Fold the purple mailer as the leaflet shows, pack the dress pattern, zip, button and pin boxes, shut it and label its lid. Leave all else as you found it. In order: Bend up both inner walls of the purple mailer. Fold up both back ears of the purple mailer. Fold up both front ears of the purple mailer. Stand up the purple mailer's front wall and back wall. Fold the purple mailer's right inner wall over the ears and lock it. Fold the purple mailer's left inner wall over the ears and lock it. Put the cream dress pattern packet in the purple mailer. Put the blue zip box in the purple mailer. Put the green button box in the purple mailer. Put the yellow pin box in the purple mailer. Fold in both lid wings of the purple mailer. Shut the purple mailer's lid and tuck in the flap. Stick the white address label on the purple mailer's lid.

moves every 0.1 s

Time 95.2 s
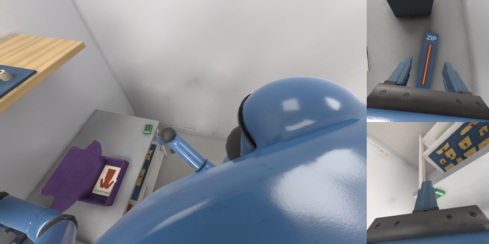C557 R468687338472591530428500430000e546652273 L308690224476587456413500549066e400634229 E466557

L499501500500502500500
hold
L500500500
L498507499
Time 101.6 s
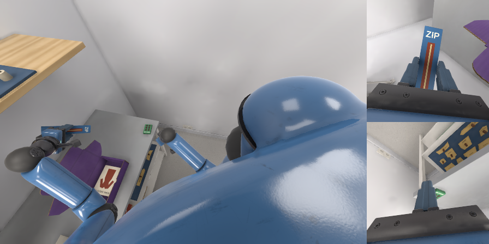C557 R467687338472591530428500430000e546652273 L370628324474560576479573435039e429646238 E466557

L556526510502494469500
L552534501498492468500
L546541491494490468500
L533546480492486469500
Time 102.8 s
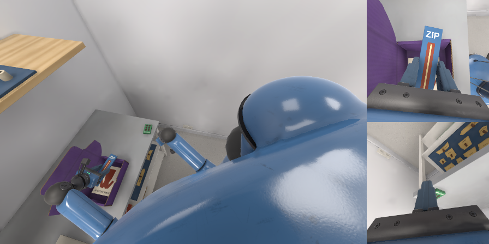C557 R467686338471591530428500430000e546652273 L393679287507584553595511470039e453652214 E466557

L486510472494485489500
L492504486496492495500
L497500496
L499499500500500500500
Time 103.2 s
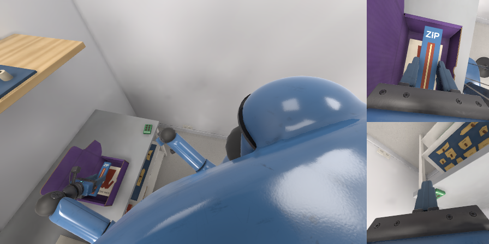C557 R468687338472591530428500430000e546652273 L390681279508587549599500484039e453652215 E466557

hold
hold
L500521501
L500541502
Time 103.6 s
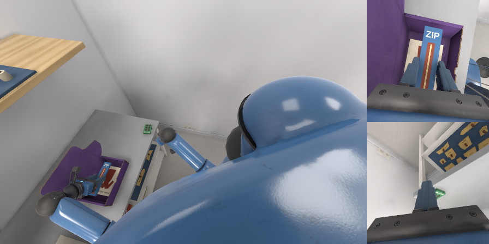C557 R467686338472591530428500430000e546652273 L389685280508587549599500484039e453652215 E466557

L500542502
L500535500
L501524499
L501514500500500501513
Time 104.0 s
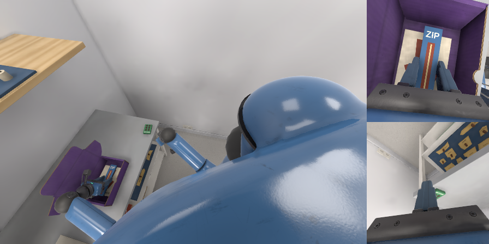C557 R468687338472591530428500430000e546652273 L390701280508586550599500484039e455652214 E466557

L500506500
hold
hold
hold
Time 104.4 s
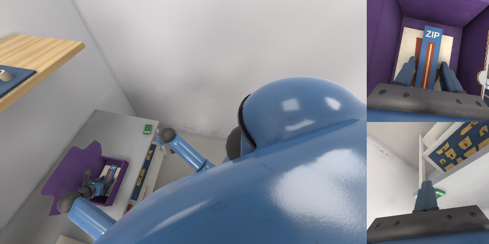C557 R467687338472591530428500430000e546652273 L389702280508587550599500484052e455652214 E466557

hold
L500492500
L500483500
L500473500
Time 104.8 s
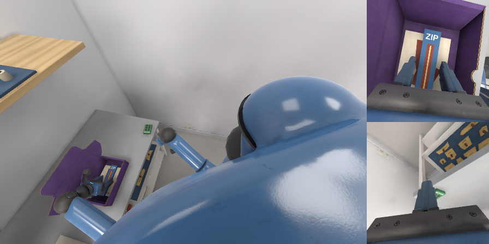C557 R467687338472591530428500430000e546652273 L389697280508587550599500484052e455652214 E466557

L500465500
L500463500
L502468504500500499529
L508483525500499499500
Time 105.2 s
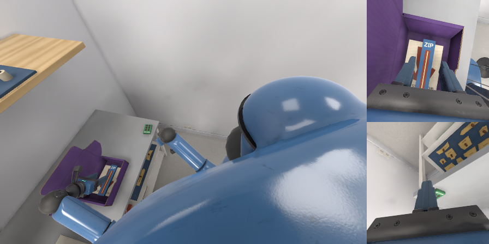C557 R467686338472591530428500430000e546652273 L390683282508587550599500484052e453652215 E466557

L515497546
L518503555500498500500
L519504557
L519504557500498500500
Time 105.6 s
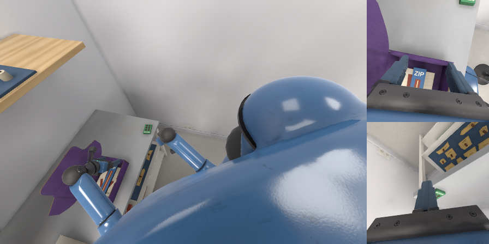C557 R467687338472591530428500430000e546652273 L398684306507587549599500487081e448652219 E466557

L518504556501498500500
L518504556501498500500
L519504556501498500500
L524504553501498500500
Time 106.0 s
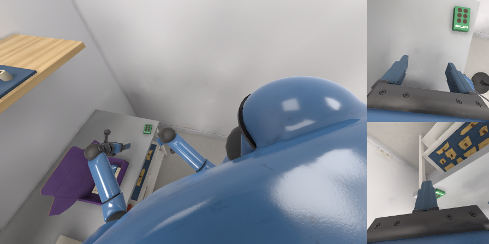C557 R468686338472591530428501430000e546652273 L406686331505587550599500490081e442650232 E466557

L530505550500498500500
L535506547500498500500
L538506545501497500500
L538505544
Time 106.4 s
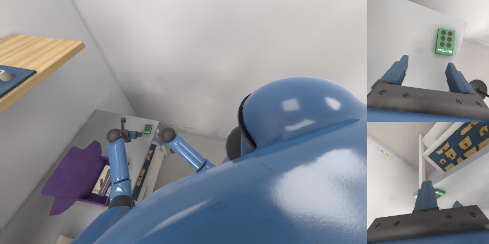C557 R467687338472591530428501430000e546652273 L422688352503587550600500494081e442646245 E466557

L537505543500498500500
L530504535
L522503525
L511502513
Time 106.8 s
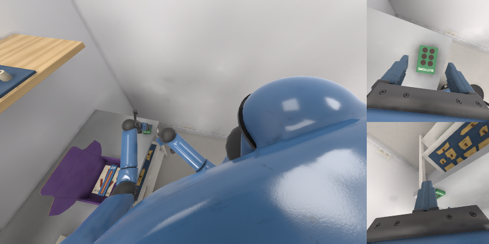C557 R467687338472591530428500430000e546652273 L434690366502587550600500495081e445641257 E466557

L503501503501499500500
hold
hold
L499512504
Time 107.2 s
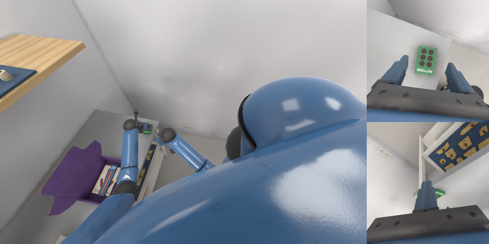C557 R468686338472591530428500430000e546652273 L434691367502586550600500496081e445641258 E466557

L499524509
L499528510
L499527509500499500500
L499520505
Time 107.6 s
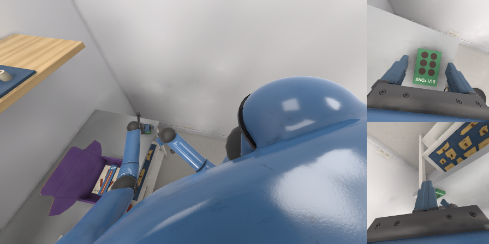C557 R468687338472591530428500430000e546652273 L433703370502587550600500497081e445638262 E466557

L500512500
L500505499
hold
hold
L500500500500500500495
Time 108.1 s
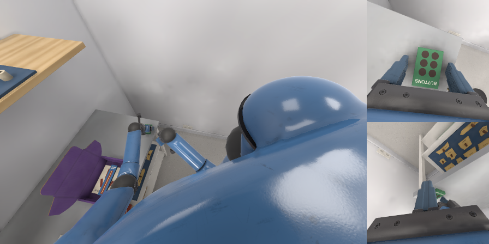C557 R467686338472591530428500430000e546652273 L433705371502586550600500497081e444638264 E466557

hold
hold
hold
hold
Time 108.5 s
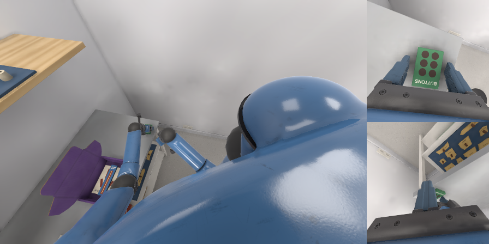C557 R467687338472591530428500430000e546652273 L433705370502586550600500497076e444638264 E466557

L500500500500500500495
hold
L500499500500500500495
hold
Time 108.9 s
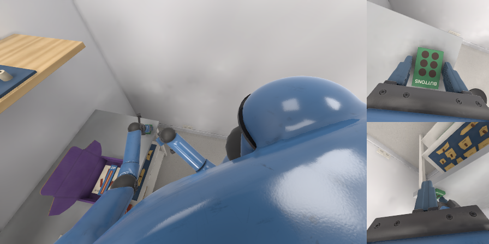C557 R467687338472591530428500430000e546652273 L433705370502586550600500497066e444638264 E466557

L500500499500500500495
hold
L500500500500500500495
hold
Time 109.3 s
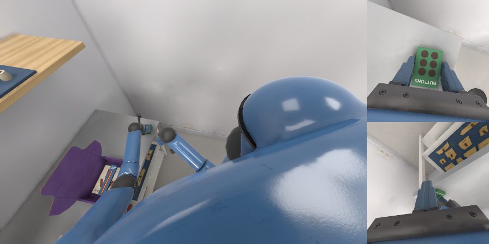C557 R467686338472591530428500430000e546652273 L433705370502586550600500497056e444638264 E466557

L500499500500500500495
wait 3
L500500500500500500495
hold
hold
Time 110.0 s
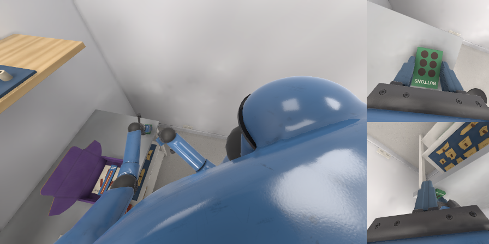C557 R467687338472591530428500430000e546652273 L433705370502586550600500497053e444638264 E466557

L500494500
L500488500
L500479500
L499471497
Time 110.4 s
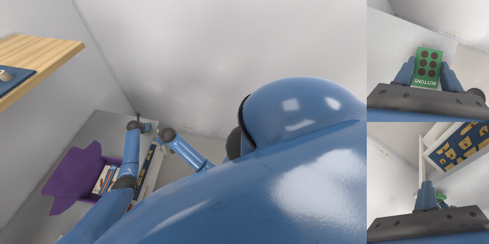C557 R468687338472591530428500430000e546652273 L433698370502586550600500497053e445638263 E466557

L490473480500501500500
L480478462500502500500
L475480454500503500500
L475481453
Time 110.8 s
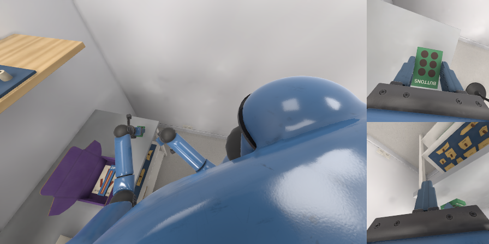C557 R468687338471591530428500430000e546652273 L424688354503586550600500494053e444645250 E466557

L475482454499502500500
L475481455499503500500
L476482455
L476485454500502500500
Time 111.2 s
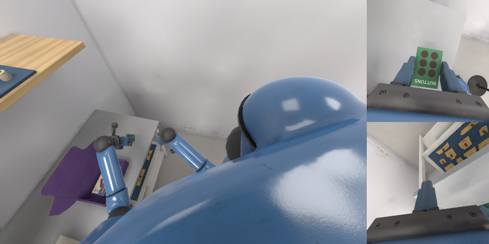C557 R467687338471591530428500430000e546652273 L414679334504586550600500491053e443649236 E466557

L474493452500503500500
L473501451499503500500
L473504451499502500500
L473505451500502500500
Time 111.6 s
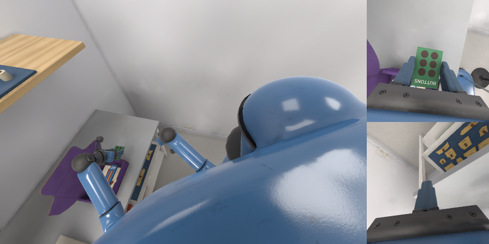C557 R468686338471591530428500430000e546652273 L402679312506586550599500487053e446651224 E466557

L474505451500502500500
L475504453500502500500
L479504462499502500500
L485503473499502500500
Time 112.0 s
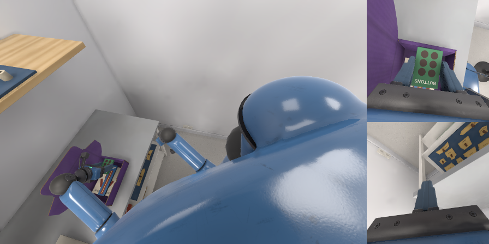C557 R467686338471591530428500430000e546652273 L392681294508586550599500484053e449652218 E466557

L492502485
hold
hold
hold
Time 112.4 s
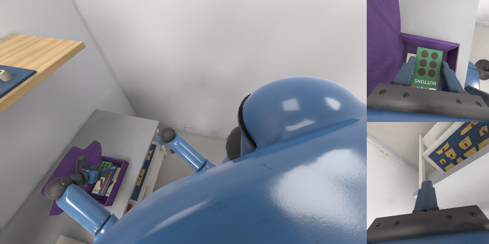C557 R468687338472591530428500430000e546652273 L391681291508587549599500483053e449652218 E466557

L500518501
L500535501
L500536500
L500529500
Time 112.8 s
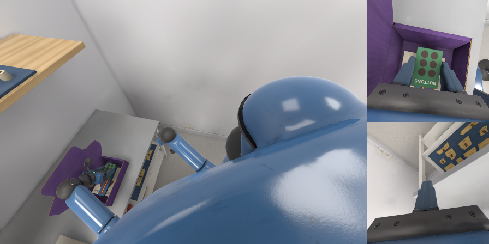C557 R468686338472591530428500430000e546652273 L391694292509587549599500483053e451652217 E466557

L500521500
L500513499500499501514
L500506499
L501501500500500500500
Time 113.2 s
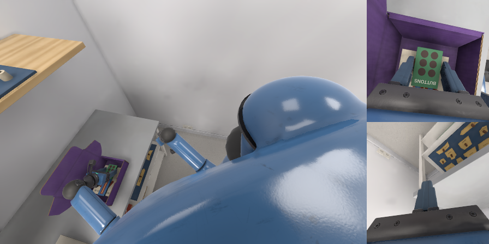C557 R467686338472591530428500430000e546652273 L391699291508587549599500484065e451652216 E466557

hold
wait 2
E506500
E524498
E552497
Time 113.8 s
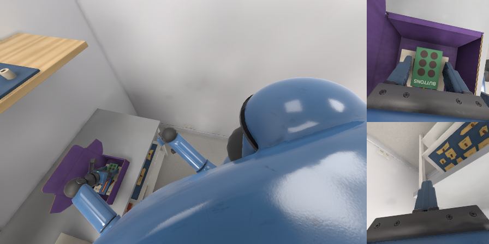C557 R471687339472591531426500433000e547652271 L393699295510587549598500481067e451652217 E468557

E583495
E611493
E634491
E649490
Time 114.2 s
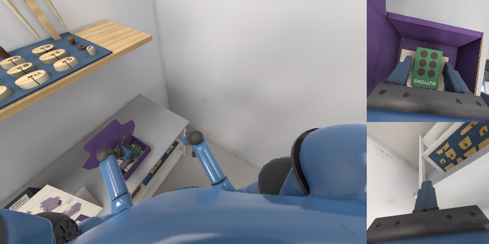C555 R517687343488591539405500470000e558652249 L428700336529587540581500441067e448652241 E493556

E657490
E656490
E646491
E628492
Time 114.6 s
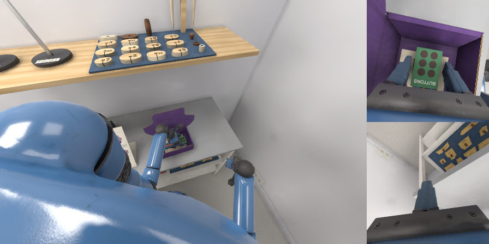C553 R582688309516591538407500537000e555653211 L509700360548587513525500403067e464653274 E532553

E602493
E571495
E540497
hold
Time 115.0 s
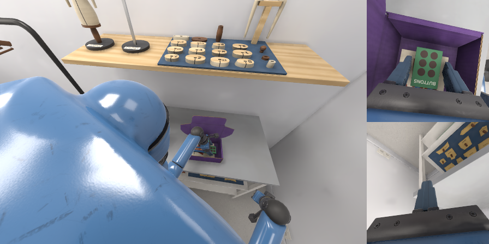C552 R604688275529591530427500569000e542653194 L554701349550587494488500401067e481653285 E553552

hold
hold
hold
hold
hold
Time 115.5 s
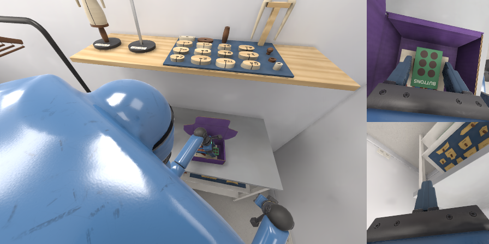C551 R605688272529591529429500570000e542653193 L557701348550587493486500401067e482654286 E554552

L500493500
L500484500
L500476500
L500470500
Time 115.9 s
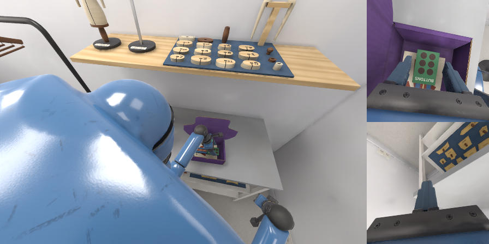C551 R605688272529591529429500570000e542653193 L557693348550587493486500401067e483654286 E554552

L500470500
L498474496
L488484476
L478495453
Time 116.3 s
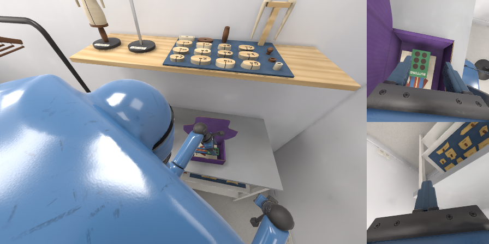C551 R605688272529591529429500570000e541653192 L553684340549587493486500401067e481653283 E554552

L473500442
L471500440
L472500441
L474500445499500500509
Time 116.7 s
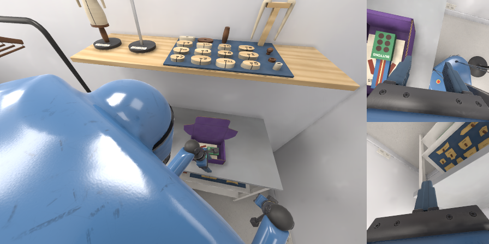C551 R605688273529591529429500570000e542653193 L541683314549587494486501401067e462648262 E554552

L479500456
L485500469
L492501484
hold
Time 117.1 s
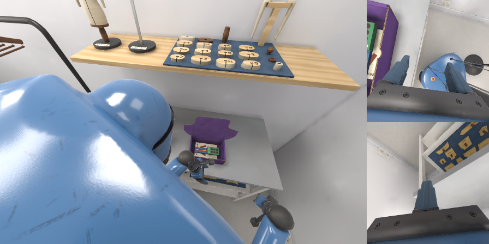C551 R605688273529591529429500570000e542653193 L535684303550587493487500401076e447640254 E554552

L501500500
hold
hold
hold
hold
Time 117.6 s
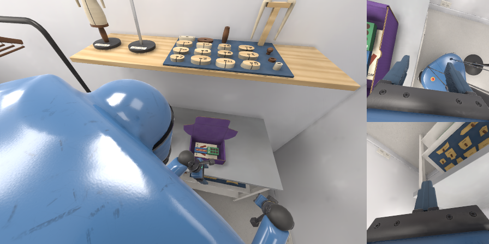C551 R605688272529591529429500570000e541653193 L535684303549587493486500401076e447641254 E554552

B498502500
B496504500
B493507500
B490510500
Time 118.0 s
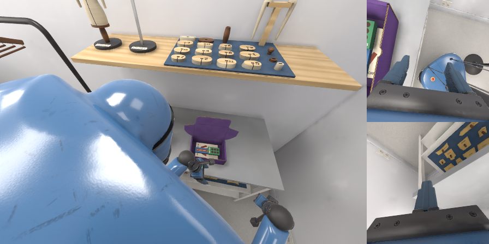C551 R604688273529591529429500570000e541653193 L535684303549587493486500401076e446641254 E554552

B488513500
B485516500
B483519500
B480521500
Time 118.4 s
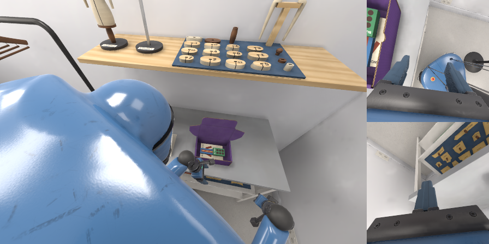C551 R605688273529591529429500570000e541653193 L535684303549587493486500401076e446641254 E554552

B478523501
B476525501
B474528500
B472530500
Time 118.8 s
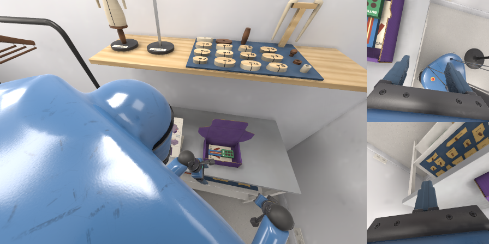C551 R605688273529591529429500570000e541653193 L535684303549587493486500401076e446641254 E554552

B470531500
B469533500
B468534500
B467535500
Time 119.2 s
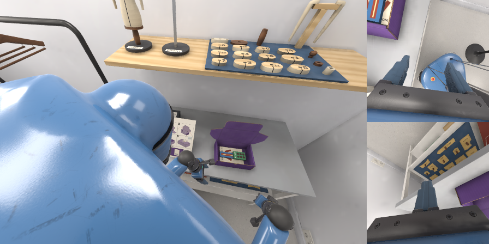C551 R605688273529591529429500570000e541653193 L535684303549587493486500401076e447641254 E554552

B466536500
B465537501
B464538501
B464538500
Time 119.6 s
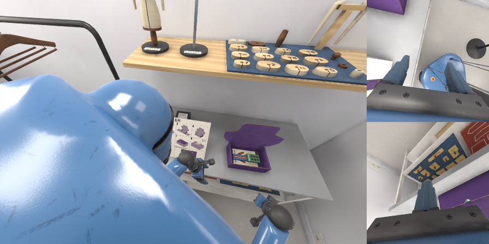C551 R605688272529591529429500570000e541653193 L535684303549587493486500401076e447641254 E554552

B465538500
B465537500
B465537500
B466536500
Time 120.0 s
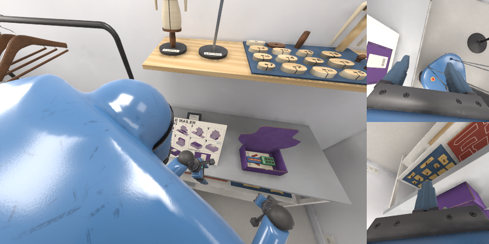C551 R605688272529591529429500570000e542653193 L535684303549587493486500401076e447641254 E554552

B467535501
B468534501
B469533500
B470532500
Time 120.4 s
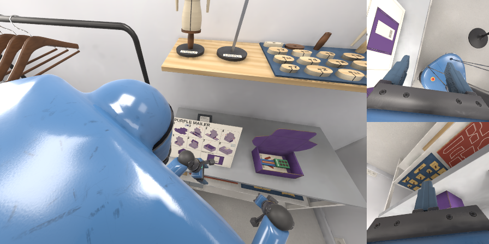C551 R605688272529591529429501570000e542653193 L536684303550587493486500401076e447641254 E554552

B472530500
B474527500
B476525500
B478523500
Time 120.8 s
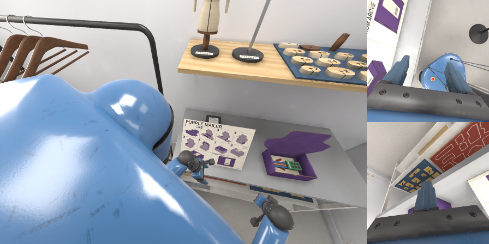C551 R605688272529591529429501570000e542653193 L536684303550587493486500401076e447641254 E554552

B480521500
B483518500
B485516501
B488513501
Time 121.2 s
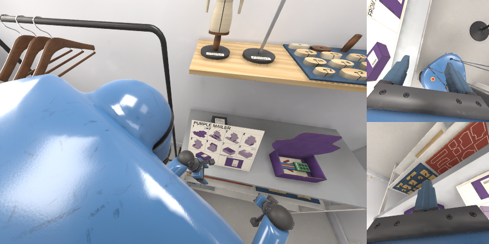C551 R605688272529591529429501570000e542653193 L536684303550587493486500401076e447641254 E554552

B490510500
B493507499
B496505500
hold
